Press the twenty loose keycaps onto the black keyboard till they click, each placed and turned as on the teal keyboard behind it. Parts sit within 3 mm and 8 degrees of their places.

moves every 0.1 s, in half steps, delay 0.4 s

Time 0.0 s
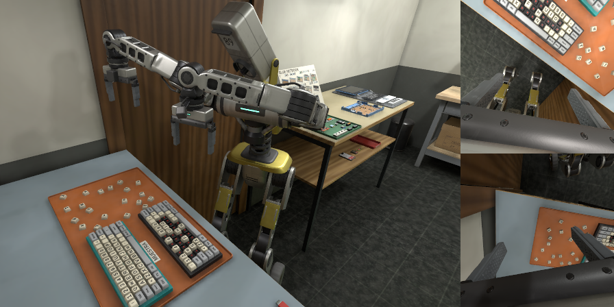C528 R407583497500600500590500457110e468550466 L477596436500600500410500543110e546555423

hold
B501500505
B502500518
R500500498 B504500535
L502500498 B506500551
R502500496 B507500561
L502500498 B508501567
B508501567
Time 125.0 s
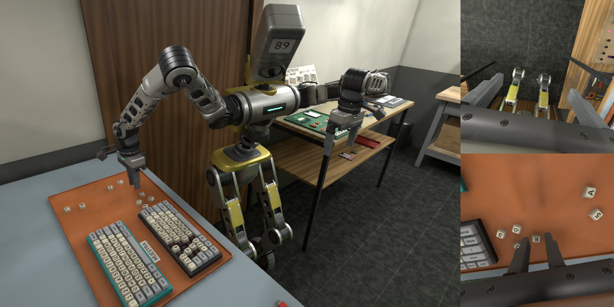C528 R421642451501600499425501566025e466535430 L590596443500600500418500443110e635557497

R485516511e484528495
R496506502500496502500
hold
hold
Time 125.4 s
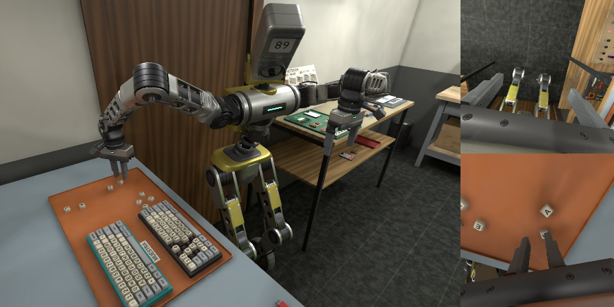C528 R405644466501600500403501524025e449547431 L590596443500600500418500443110e635557497

R500514500
R500528500
R500528500
R500518500
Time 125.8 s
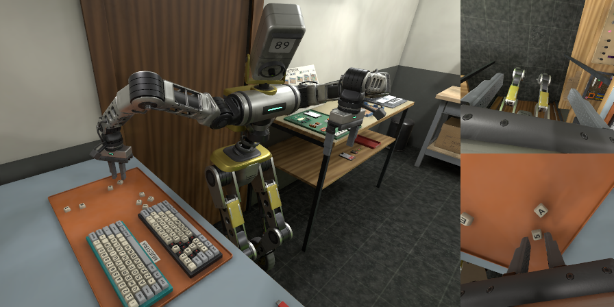C528 R402647469500600500401500514025e447551431 L590596443500600500418500443110e635557497

R500508500
hold
hold
R500500500500502500487
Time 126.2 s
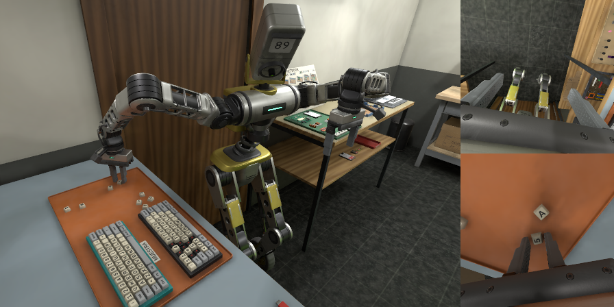C528 R402651469500600500401500515025e446553431 L590596443500600500418500443110e635557497

hold
R500502500500500500500
hold
R500502500500500500493
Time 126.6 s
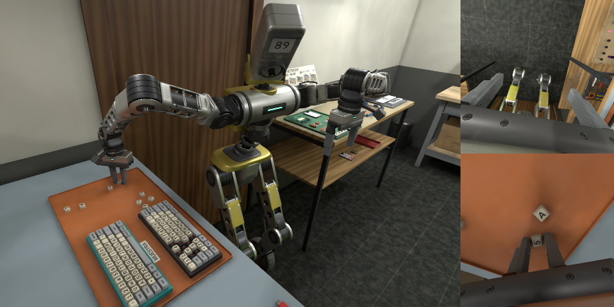C528 R402652469500600500401500515025e445553431 L590596443500600500418500443110e635557497

R500502500500500500504
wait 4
R500486500
R500470498
R506468492500508500500
R517476479500518500500
R539480452500538500500
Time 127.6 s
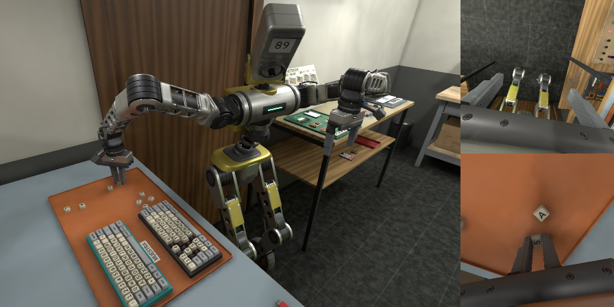C528 R402652469500600500401500515017e445553431 L590596443500600500418500443110e635557497

R560482427500560500500
R577484408500576498500
R583488398500584498500
R586492394500586498500
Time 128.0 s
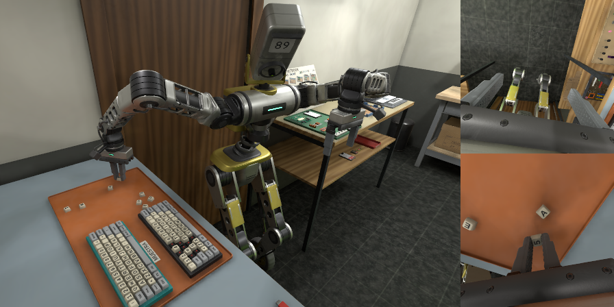C528 R404647467500600500402500521017e449550430 L590596443500600500418500443110e635557497

R588498394500588500500
R588500394498590500500
R588500394498590498500
R586498394498590498500
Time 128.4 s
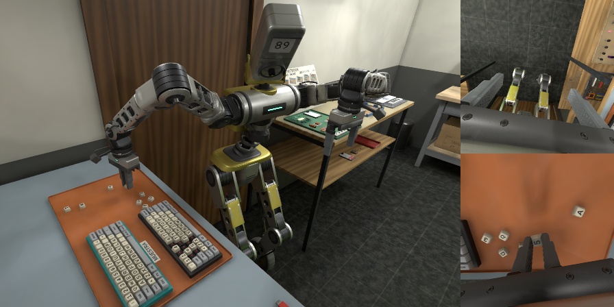C528 R418643448500600500425500567017e469544422 L590596443500600500418500443110e635557497

R586498394500590498500
R586500394500590500500
R586500394500588500500
R579502402498582500500
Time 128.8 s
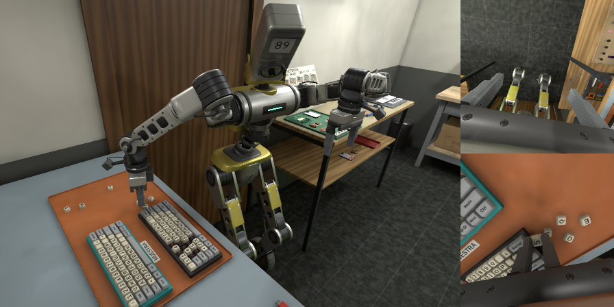C528 R437643426500600500480500598017e495546416 L590596443500600500418500443110e635557497

R568504415498572498500
R547506440498552498500
R526506467498530500500
R511508487
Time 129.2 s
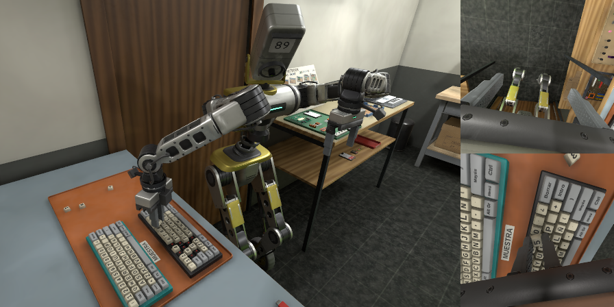C528 R455643403499600501543499590017e518554417 L590596443500600500418500443110e635557497

R502508496500504500500
R498506500
hold
hold
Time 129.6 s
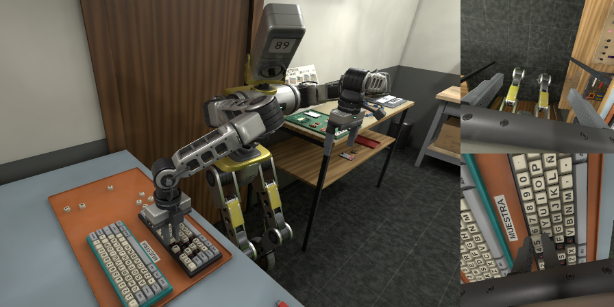C528 R466645390500600500574500567017e526560418 L590596442500600500418500443110e635557497

hold
R498500500500500500510
R500500500500500500505
hold
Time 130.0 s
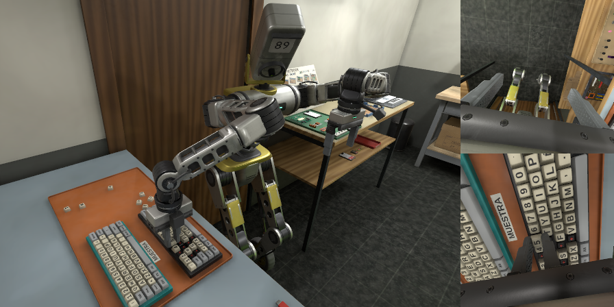C528 R466646389500600500575500566017e526561418 L590596443500600500418500443110e635557497

hold
R500498500
R500494500
R500492500
hold
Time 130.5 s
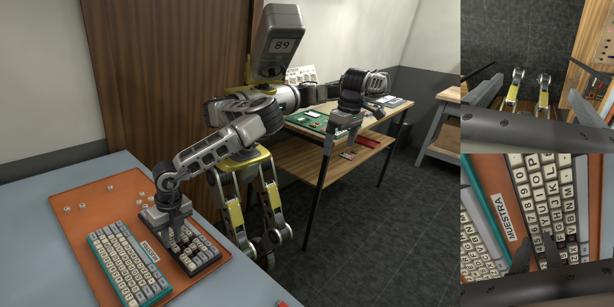C528 R466646389500600500575500566022e526561418 L590596443500600500418500443110e635557497

hold
hold
R500500500500500500478
R500502500
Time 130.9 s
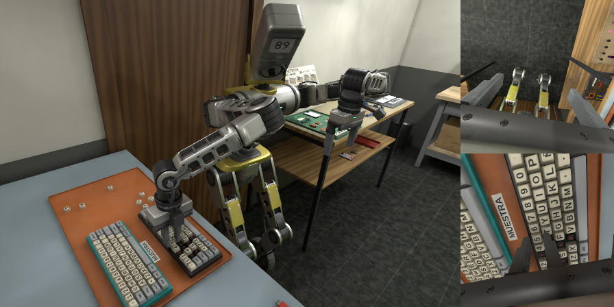C528 R466645389500600500575500566022e526561418 L590596443500600500418500443110e635557497

hold
hold
R498504500
R500508500
R500516500
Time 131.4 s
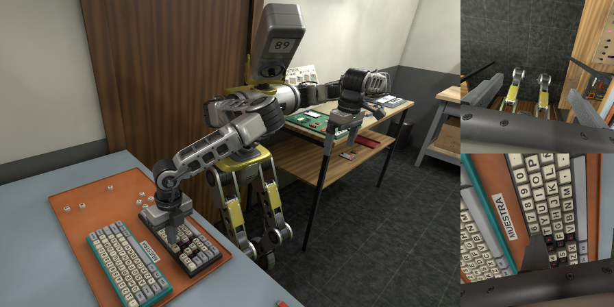C528 R466645389500600500575500566000e526561418 L590596443500600500418500443110e635557497

R500522500
R500528500
hold
R502516500
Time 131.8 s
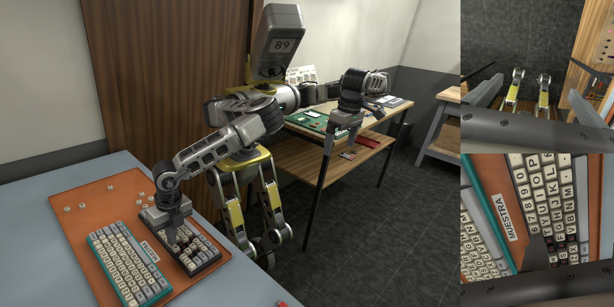C528 R466645389500600500575500566000e526561418 L590596443500600500418500443110e635557497

R502496500
R502488500
R500486500
hold
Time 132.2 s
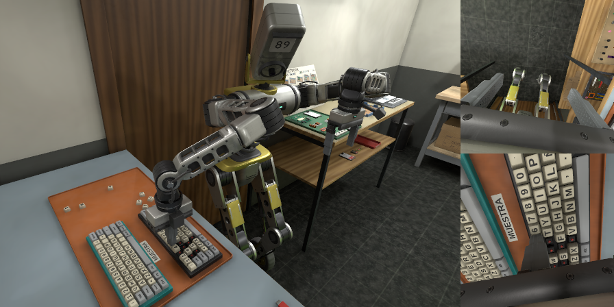C528 R466646389499600499575501566000e525561417 L591596443500600500418499443110e635557497

hold
hold
R492494504500494500525
R477488511500488500500e482482497
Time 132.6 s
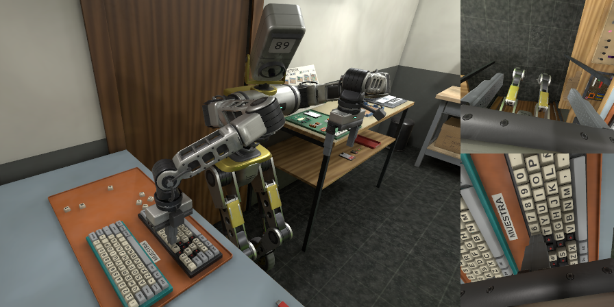C528 R466645389500600500575500566000e526561418 L590596442500600500418500443110e635557497

R449486525500474500500
R422490540500460500500
R403496551500450500500
R393498555500444500500
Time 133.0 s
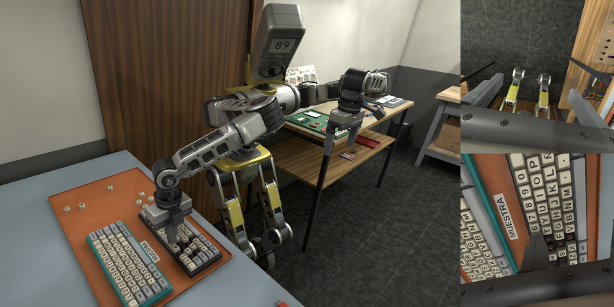C528 R466644390500600500574500567013e526560418 L590596443500600500418500443110e635557497

R389500558500440500500
R387500558500440500500
R387502558500440502500
R389500556500440502500
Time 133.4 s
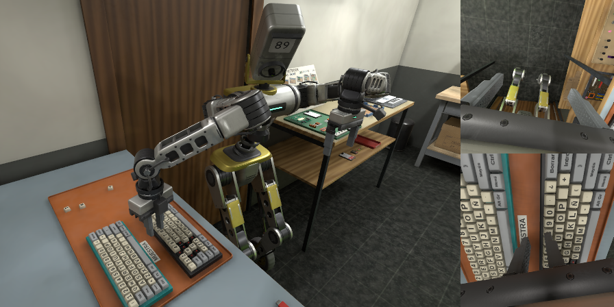C528 R454641396500600500558500581025e514555415 L590596443500600500418500443110e635557497

R389500556500440502500e389496516
R389500556500440500500
R389504556500440500500
R391506556498442502500
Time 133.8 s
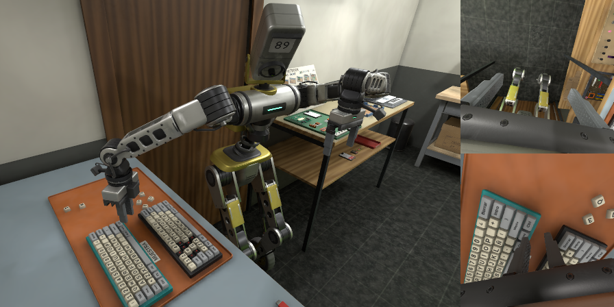C528 R427641410500600500514500599025e491553412 L590596443500600500418500443110e635557497

R397512553498446502500
R410516545500452502500
R438522531500468502500
R467526516500482502500
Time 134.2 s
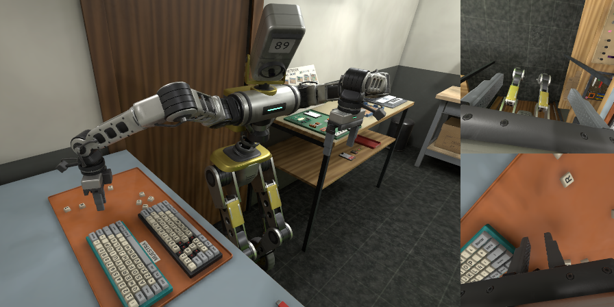C528 R403641422501600500470500595025e467554417 L590596443500600500418500443110e635557497

R486516505
hold
R500500500500500500500
hold
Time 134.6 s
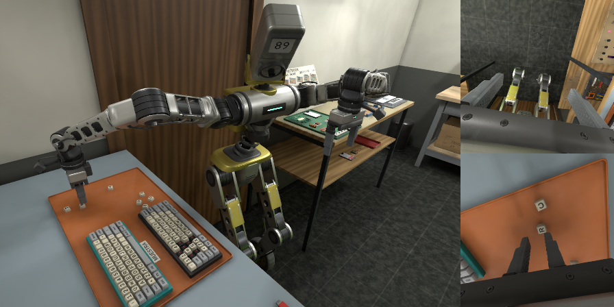C528 R386644431500600500442500581025e450560424 L590596443500600500418500443110e635557497

R500502500
R500514498
R500528498
R502528498
R500518500
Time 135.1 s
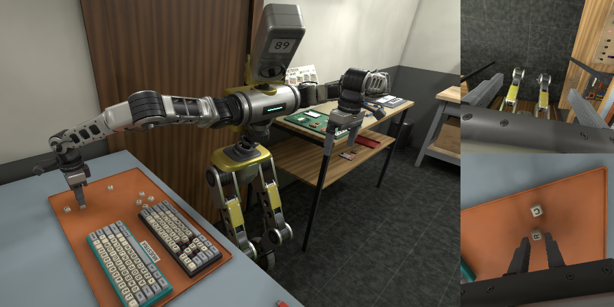C528 R383647433500600500437500578025e448562425 L590596443500600500418500443110e635557497

R500508500
hold
hold
hold
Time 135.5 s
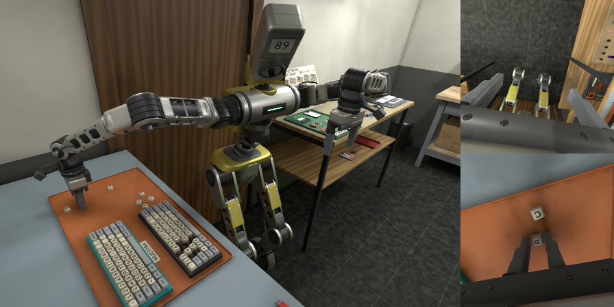C528 R383652433500600500438500578025e447563425 L590596443500600500418500443110e635557497

R500500500500500500487
hold
hold
hold
R500500500500500500493
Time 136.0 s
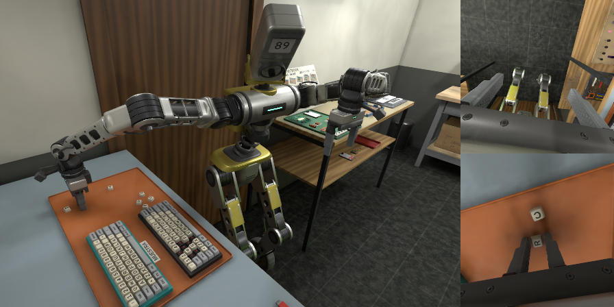C528 R383653433500600500438500578025e446564425 L590596443500600500418500443110e635557497

R500500500500500500504
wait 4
R500484500
R502468500
R510468495500504500500
R525476489500512500500
R553480475500526500500
R582482462500540500500
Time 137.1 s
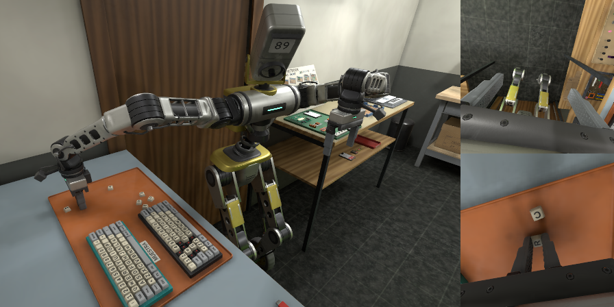C528 R383652433500600500438500578017e447563425 L590596443500600500418500443110e635557497

R603484453500550500500
R615488448500556498500
R619494444500558498500
R619498444502560498500
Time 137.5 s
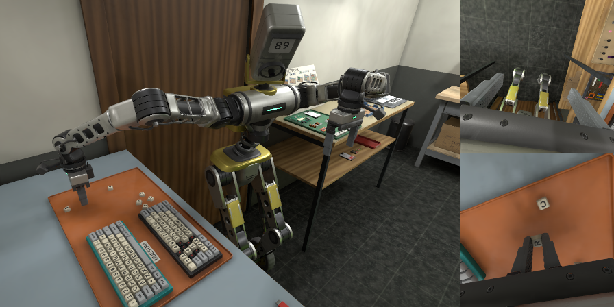C528 R389646430500600500446500584017e453559422 L590596443500600500418500443110e635557497

R617500444500560498500
R617500444500558498500
R619498446500558498500
R619498446500560500500
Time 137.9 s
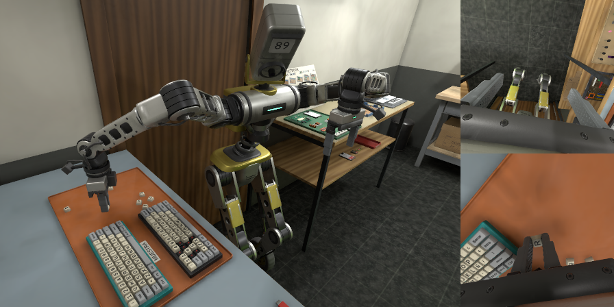C528 R412643419500600500482500598017e475552415 L590596443500600500418500443110e635557497

R617500444500560500500
R615502444500558498500
R609502450500554498500
R596504457500548498500
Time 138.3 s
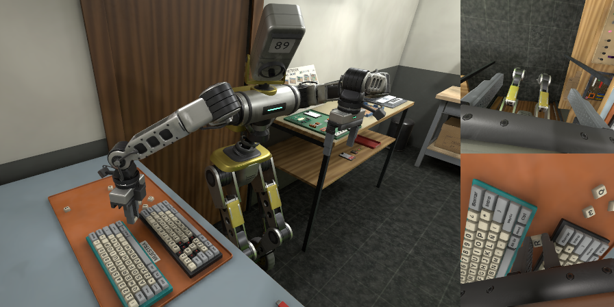C528 R437643407500600500525500597017e500552413 L590596443500600500418500443110e635557497

R566506469500534498500
R535508482500520498500
R512508493
R504508496498502500500
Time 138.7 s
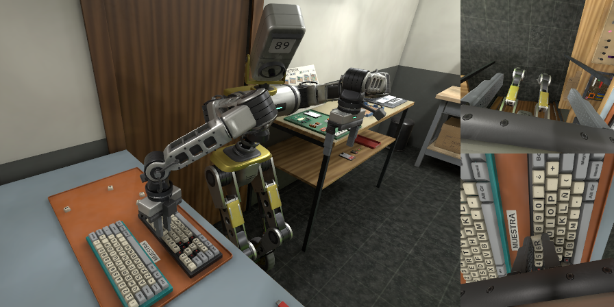C528 R462643395500600500563500578017e522556418 L590596443500600500418500443110e635557497

R500506498
hold
hold
hold
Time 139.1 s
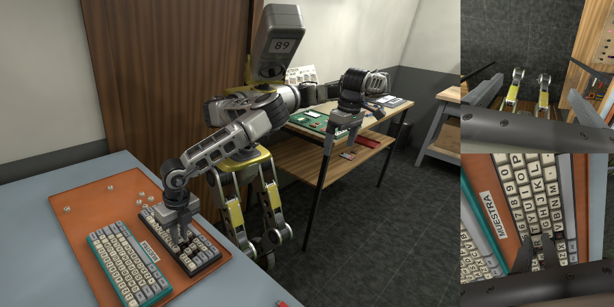C528 R471645391500600501575499566017e529559420 L590596443500600500418500443110e635557497

R500500502500500500510
R500500502500500500505
R500500500
hold
R500498500
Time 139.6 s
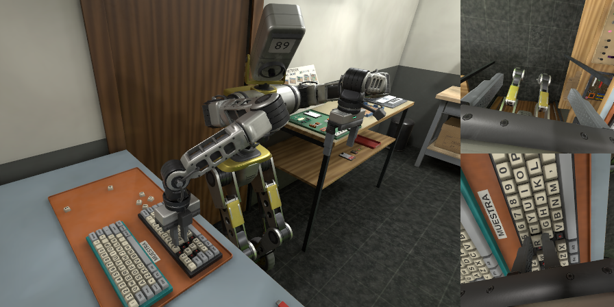C528 R471646391500600500575500566017e529559420 L590596443500600500418500443110e635557497

R500494500
hold
R500496498
hold
hold
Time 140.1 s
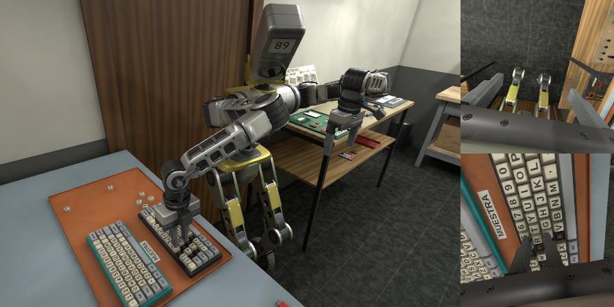C528 R471646391500600500575500566022e529559420 L590596443500600500418500443110e635557497

hold
R500500500500500500478
R500502500
hold
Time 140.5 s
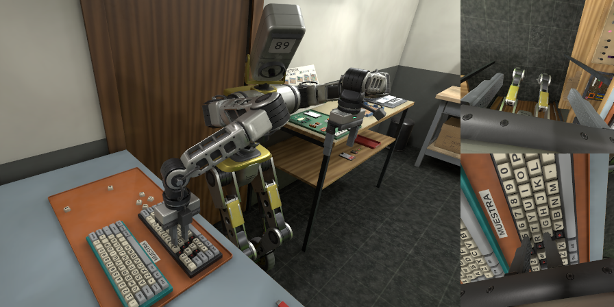C528 R471645390500600500575500566022e529559421 L590596443500600500418500443110e635557497

hold
R500504502
R500508502
R500516500e494502496
R500524500
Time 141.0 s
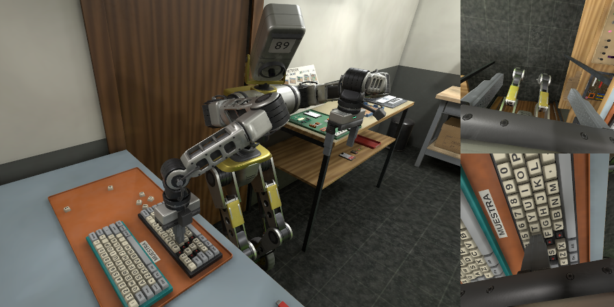C528 R471645390500600500575500566000e529559421 L590596443500600500418500443110e635557497

R500528500
R500528500
R500516500
R500498500
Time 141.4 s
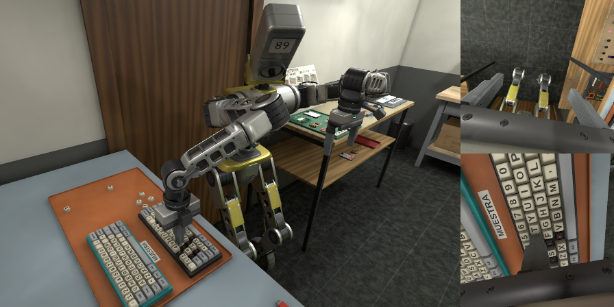C528 R471646391500600499575500566000e529559420 L590596443500600500418500443110e635557497

R500488500
R500486500
hold
hold
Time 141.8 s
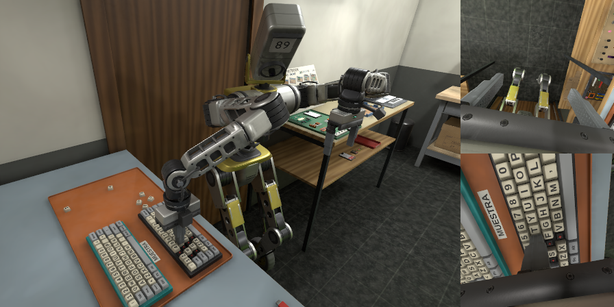C528 R471646391500600499575501566000e529559420 L591596443500600500418499443110e635557497

hold
R492494504500504500525
R478488509500510500500
R447486519500522500500
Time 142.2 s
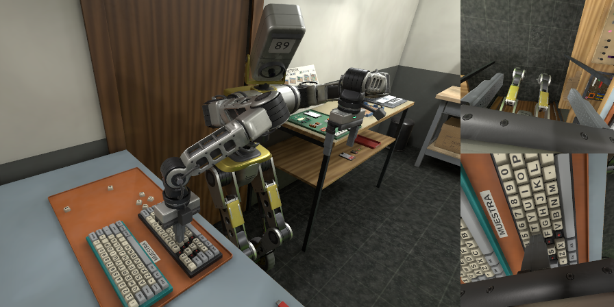C528 R471644391500600500575500566000e529558421 L590596443500600500418500443110e635557497

R418490530500534500500
R398496539500542500500
R390500540500546500500
R386500542502548500500e405504469
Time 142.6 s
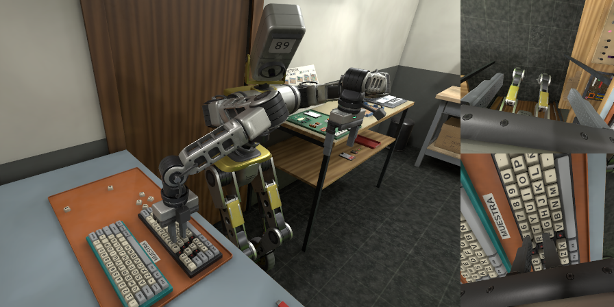C528 R469643391500600500577500564025e528557420 L590596443500600500418500443110e635557497

R384500544502548500500e399506475
R384500544500548500500e399518479
R386500542500548500500e399520487
R386502542500548502500
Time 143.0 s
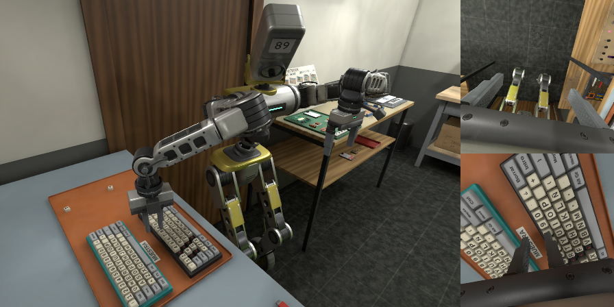C528 R449641399500600500592500539025e514558414 L590596443500600500418500443110e635557497

R386502542500548502500
R384500542500548502500
R384500542500548500500
R386502544500548500500
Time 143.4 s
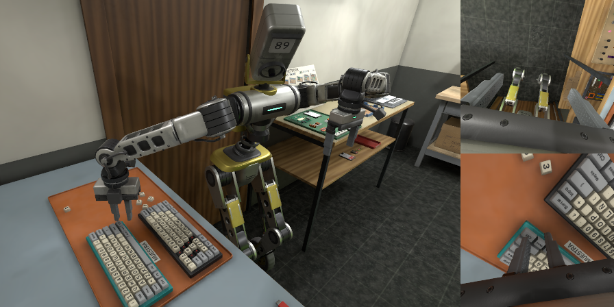C528 R425641408501600500600499504025e492561410 L590596443500600500418500443110e635557497

R388506542500548502500
R394512539500544502500
R408518535498538500500
R437524525498528500500
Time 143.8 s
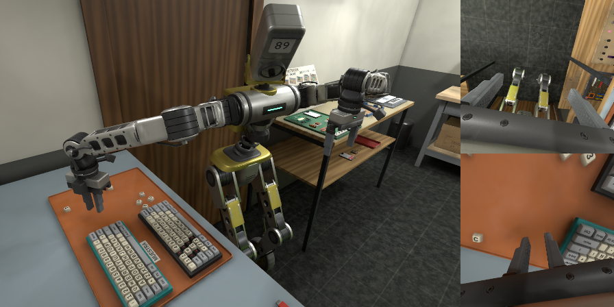C528 R403641416500600500596500473025e469566412 L590596443500600500418500443110e635557497

R465526512500516502500
R486516501
hold
hold
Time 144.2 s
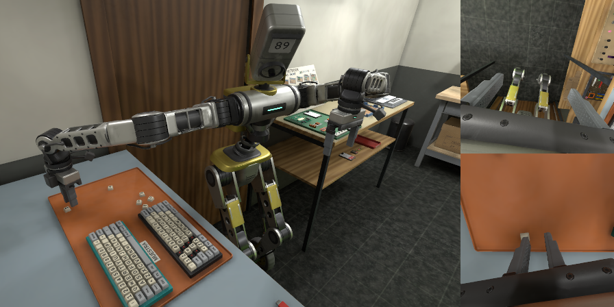C528 R378644426501600500580500440025e448574422 L590596443500600500418500443110e635557497

hold
R500516500
R500530500
R500528500
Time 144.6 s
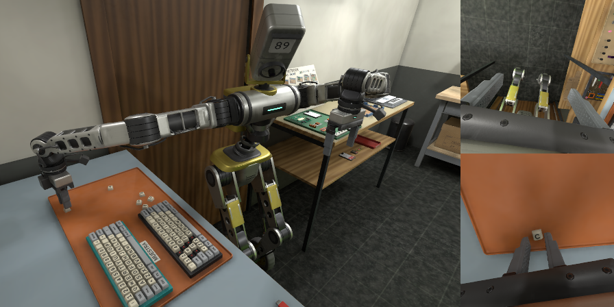C528 R373647428500600500575500434025e443577425 L590596443500600500418500443110e635557497

R500518498
hold
hold
hold
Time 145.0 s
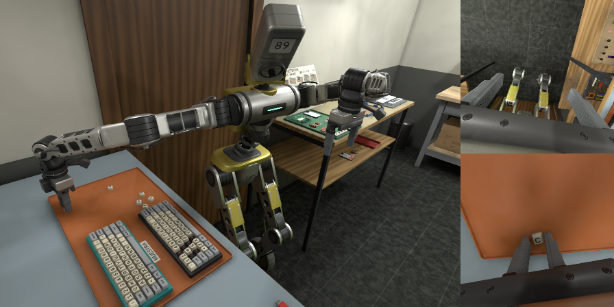C528 R373650428500600500575500434025e443577425 L590596443500600500418500443110e635557497

R500500500500500500487
hold
hold
hold
R500502500500500500493
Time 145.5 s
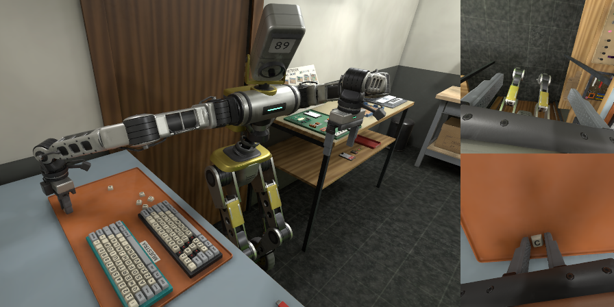C528 R373652428500600500575500434025e442578426 L590596443500600500418500443110e635557497

R500502500500500500504
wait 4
R500486500
R502470500
R508468496500494500500
R518476493500484500500
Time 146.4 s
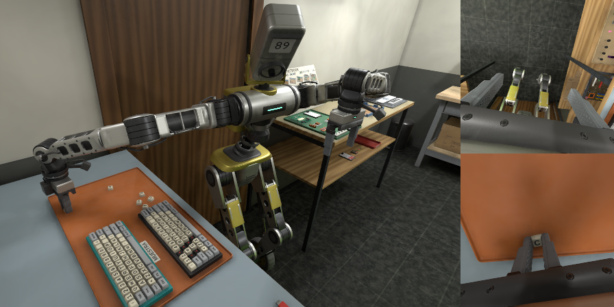C528 R373652428500600500575500434017e442578426 L590596443500600500418500443110e635557497

R545482488500464500500
R569482482500444500500
R587484475500430500500
R596488471500422498500
